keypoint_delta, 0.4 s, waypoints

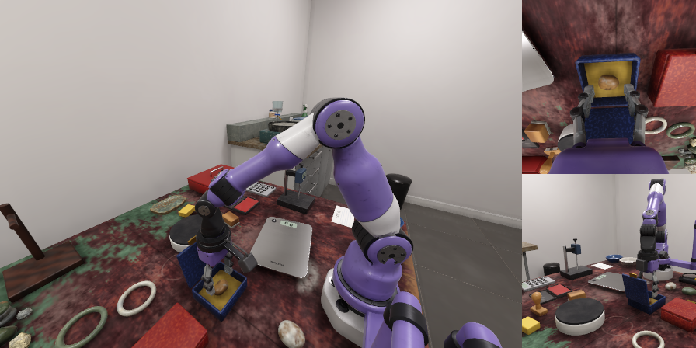R -97 389 278, 0 100 0, -53 0 -85, 47. Camera 442, 0 40 92, 100 0 0

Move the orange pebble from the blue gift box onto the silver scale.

R500526501497500496502500503
